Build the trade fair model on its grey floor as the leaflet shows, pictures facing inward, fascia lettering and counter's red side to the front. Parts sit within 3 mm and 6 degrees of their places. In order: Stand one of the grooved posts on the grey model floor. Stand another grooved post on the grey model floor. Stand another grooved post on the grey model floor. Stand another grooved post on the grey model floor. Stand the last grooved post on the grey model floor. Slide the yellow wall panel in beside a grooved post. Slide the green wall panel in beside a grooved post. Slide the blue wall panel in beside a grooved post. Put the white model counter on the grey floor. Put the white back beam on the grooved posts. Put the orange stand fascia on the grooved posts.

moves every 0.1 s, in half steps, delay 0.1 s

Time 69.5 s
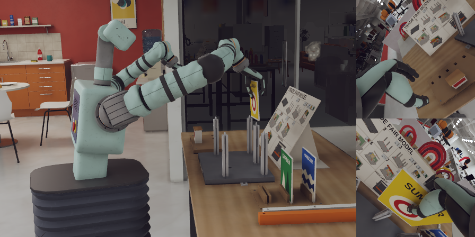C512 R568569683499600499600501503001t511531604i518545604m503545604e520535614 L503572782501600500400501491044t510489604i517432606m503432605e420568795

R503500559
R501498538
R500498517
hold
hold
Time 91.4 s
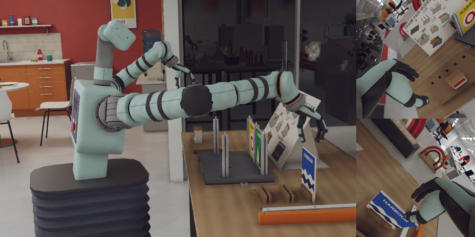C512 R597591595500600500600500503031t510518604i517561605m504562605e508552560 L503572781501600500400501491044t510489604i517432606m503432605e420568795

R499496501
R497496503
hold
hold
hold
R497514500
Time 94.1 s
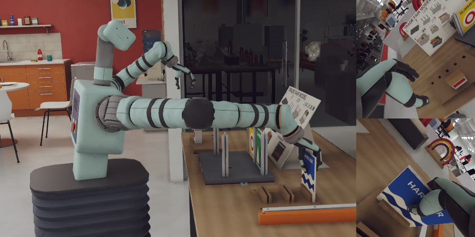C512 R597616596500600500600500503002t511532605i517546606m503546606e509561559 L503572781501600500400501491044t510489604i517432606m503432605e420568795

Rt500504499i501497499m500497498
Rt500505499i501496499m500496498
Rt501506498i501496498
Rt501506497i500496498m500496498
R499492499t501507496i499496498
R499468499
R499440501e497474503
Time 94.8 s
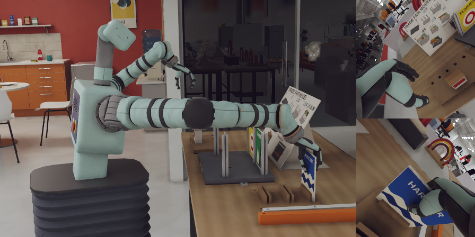C512 R597612596500600500600500503000t512532604i518545605m503545605e509560559 L503572781501600500400501491044t510489604i517432606m503432605e420568795

R497416500
R497400500
R497394500
R497394500
R499396501
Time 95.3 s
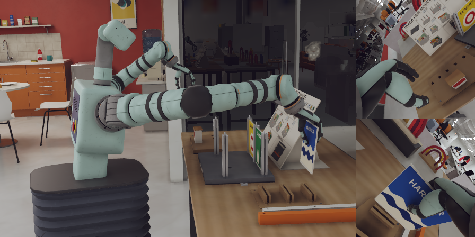C512 R597585596500600500600500503000t512532603i518545605m503545605e508551560 L503572781501600500400501491044t510489604i517432606m503432605e420568795

R496398504
R489410520500496500500
R483430540500488500500
R474458557500478500500
R469480568500470500500
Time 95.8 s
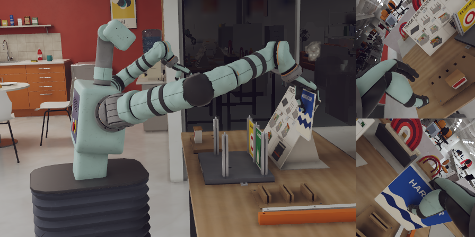C512 R594567604500600500599500513000t512532603i518545605m503545605e509545564 L503572781501600500400501491044t510489604i517432606m503432605e420568795

R467494578500466500500e508494514
R465500586500464500500
R462500589500464500500
R460498588500466500500
R462500589501466501500
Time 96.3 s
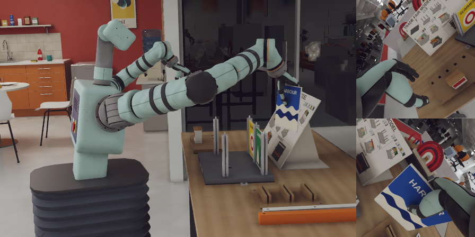C512 R584567628500600499590500545000t512532603i518545605m503545605e512544569 L503572781501600500400501491044t510489604i517432606m503432605e420568795

R462500589501464501500
R462500589503464500500
R462498589501464499500
R462500586500466500500
R462500586501466501500
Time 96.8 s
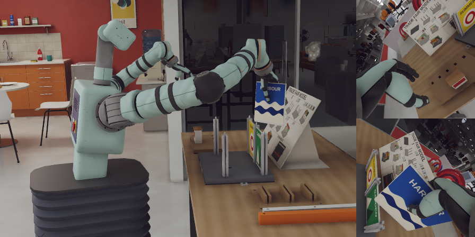C512 R574568653500600499570500572000t512532603i518545605m503545605e518546579 L503572781501600500400501491044t510489604i517432606m503432605e420568795

R462498589501464501500
R462500589500464500500
R462500586501466499500e518502564
R462498586501466499500
R462498586501466499500
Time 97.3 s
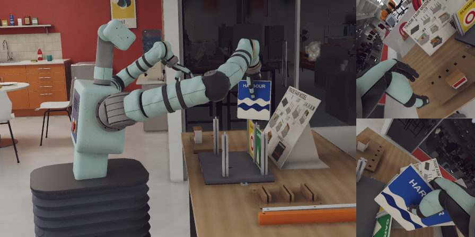C512 R563569681500600499538500592000t512532603i518545605m503545605e523547595 L503572781501600500400501491044t510489604i517432606m503432605e420568795

R462500586501464501500
R462500586501464501500
R462500586501466499500
R465500578501470499500
R467498569501472499500
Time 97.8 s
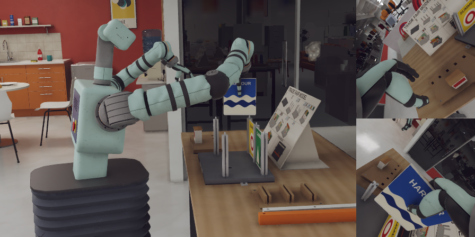C512 R554569703500600499510501600000t512532603i518545605m503545605e524549618 L503572782501600500400501491044t510489604i517432606m503432605e420568795

R476498552501478499500
R483498534501486499500
R489498514
R496496501500498500500
R499496496
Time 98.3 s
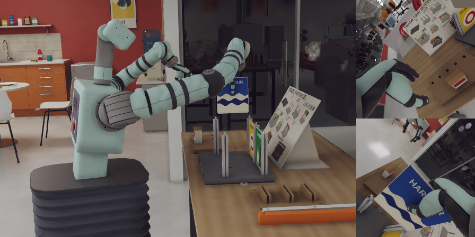C512 R551570712500600499497501600000t512532603i518545605m503545605e522549628 L503572781501600500400501491044t510489604i517432606m503432605e420568795

hold
hold
hold
R499498496
R499498493
hold
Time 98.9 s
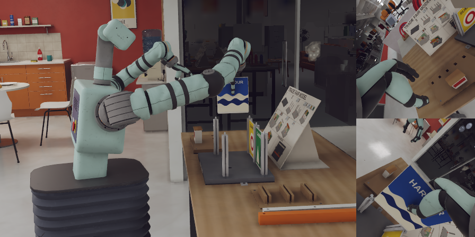C512 R551570712500600499497501600000t512532603i518545605m503545605e522549628 L503572781501600500400501491044t510489604i517432606m503432605e420568795

hold
R497496497
hold
R497498497504500499500
R497504494508498500500
R496506493513496501500
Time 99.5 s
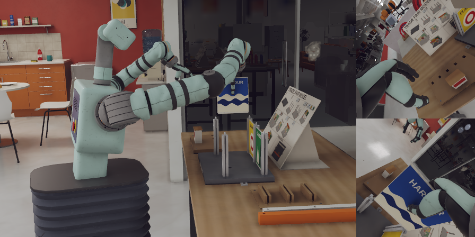C512 R551571712500600504496496600000t512532603i518545605m503545605e523551626 L503572782501600500400501491044t510489604i517432606m503432605e420568795

R496506493516496501500
R497508494511496500500
R497510497
R497510497501500501500
R497512497
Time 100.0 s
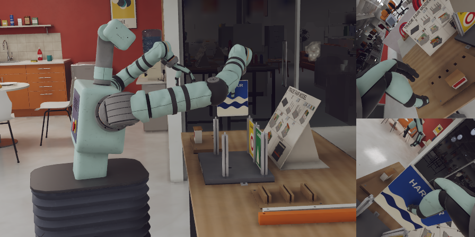C512 R550574712499599510494490599000t512532603i518545605m503545605e524556622 L503572781501600500400501491044t510489604i517432606m503432605e420568795

R497508497
hold
hold
hold
R499494496501500499500
R500492494504500499500
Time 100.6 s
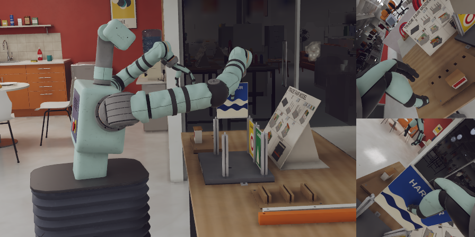C512 R550575712500599511494489599000t512532603i518545605m503545605e525556621 L503572781501600500400501491044t510489604i517432606m503432605e420568795

R499496496503500500500
R497500497499500501500
R499500499497500500500
hold
hold
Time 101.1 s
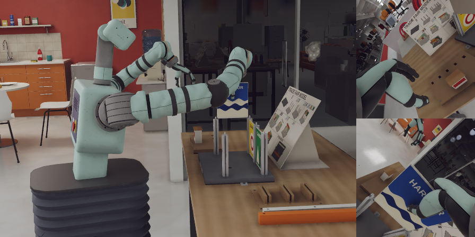C512 R551575712500599511494489599000t512532603i518545605m503545605e525557622 L503572781501600500400501491044t510489604i517432606m503432605e420568795

hold
R497504494
R497510497
R497506497
hold
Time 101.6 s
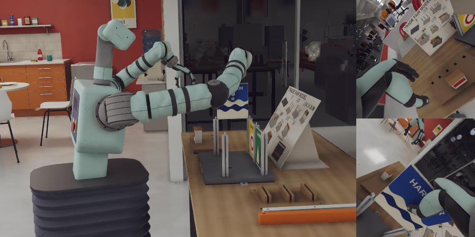C512 R550576712500599511494489599000t512533603i518545605m503545605e525557621 L503572781501600500400501491044t510489604i517432606m503432605e420568795

hold
hold
R497492497e499490501
R496482496
R496482496
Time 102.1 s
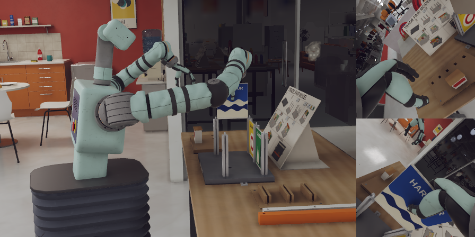C512 R550574712500599510494490599000t512533603i518545605m503545605e525555621 L503572781501600500400501491044t510489604i517432606m503432605e420568795

hold
hold
hold
R500496497503500500500
R501498496
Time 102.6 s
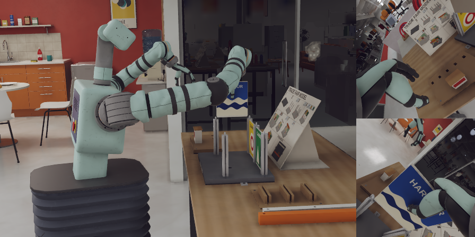C512 R550574712500599511494489599000t512533603i518545605m503545605e525555621 L503572781501600500400501491044t510489604i517432606m503432605e420568795

R500502497
R499504499499500499500
R497502500
hold
R497498497
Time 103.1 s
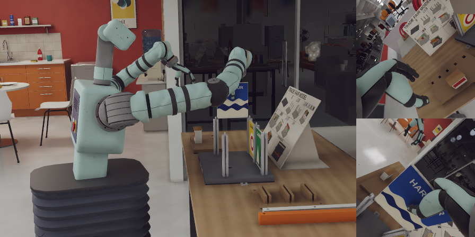C512 R550575712500599511494489599000t512533603i518545605m503545605e525556621 L503572781501600500400501491044t510489604i517432606m503432605e420568795

R499498496
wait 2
R499502496
R499508496
R497506497
hold
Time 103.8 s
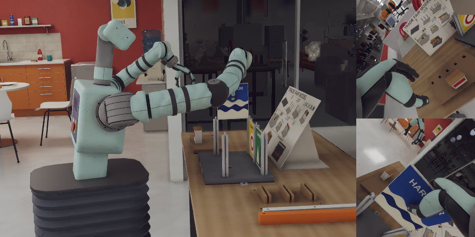C512 R551577712500599511494489599000t512533603i518545605m503545605e525557621 L503572781501600500400501491044t510489604i517432606m503432605e420568795

R499498496
hold
hold
hold
R497484497
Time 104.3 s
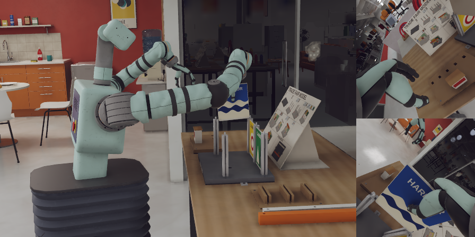C512 R551577712500599511494489599000t512533603i518545605m503545605e525557620 L503572781501600500400501491044t510489604i517432606m503432605e420568795

R496472496
R496478496
hold
hold
R500496497
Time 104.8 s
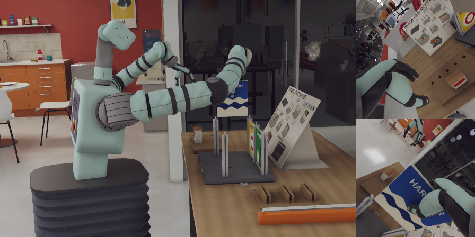C512 R550573711500599511494489599000t512533603i518545605m503545605e524555621 L503572781501600500400501491044t510489604i517432606m503432605e420568795

hold
hold
hold
R497498497503498500500
R497504497
R499510499497500500500
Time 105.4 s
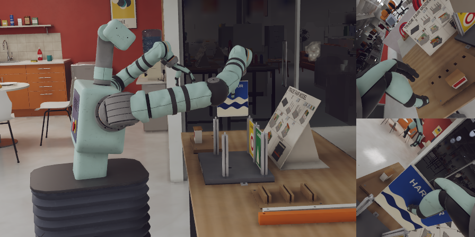C512 R550574712500599512493488599000t512533603i518545605m503545605e525556621 L503572781501600500400501491044t510489604i517432606m503432605e420568795

R499506499497500500500
hold
hold
hold
R497504497
R497508497
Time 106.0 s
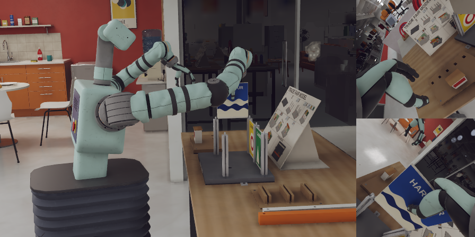C512 R550576712500599511493489599000t512533603i518545605m503545605e525556621 L503572781501600500400501491044t510489604i517432606m503432605e420568795

R497506497
hold
hold
R499496496
R499500496
R497518497
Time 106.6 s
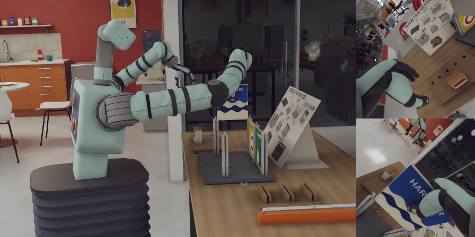C512 R550577712500599511493489599000t512533603i518545605m503545605e525557621 L503572781501600500400501491044t510489604i517432606m503432605e420568795

R497538497
R500548497
R500552497
R497554497
R497552497
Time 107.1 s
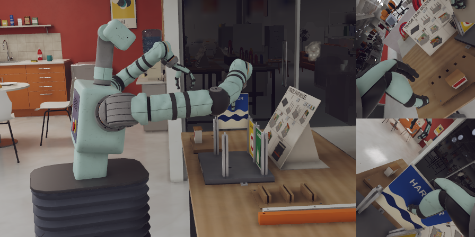C512 R551591712500599510493490599000t512533603i518545605m503545605e526566619 L503572781501600500400501491044t510489604i517432606m503432605e420568795

R497552497
R499552496500502500500
R499552496
R497550497
R497540497e499520501
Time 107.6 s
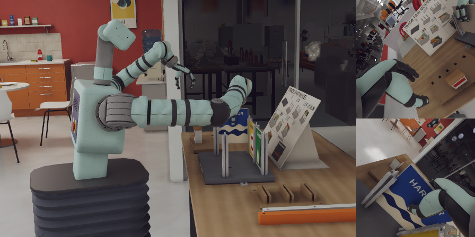C512 R551605712500599510494490599000t512533603i518545605m503545605e525575618 L503572781501600500400501491044t510489604i517432606m503432605e420568795

R497530497
R499524499
R499518499
R497508497
hold
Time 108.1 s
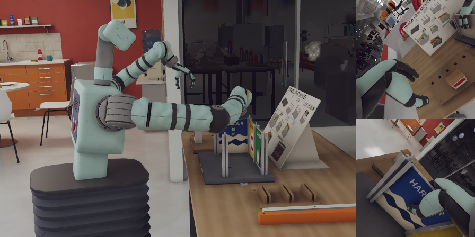C512 R551613712500599510494490599000t512533603i518545605m503545605e525578618 L503572781501600500400501491044t510489604i517432606m503432605e420568795

R499498496
hold
Rt499494500i500507500m500507500
Rt498482499i499509500m500510499
Ri499509500
Rt498485499i499509499m500511499
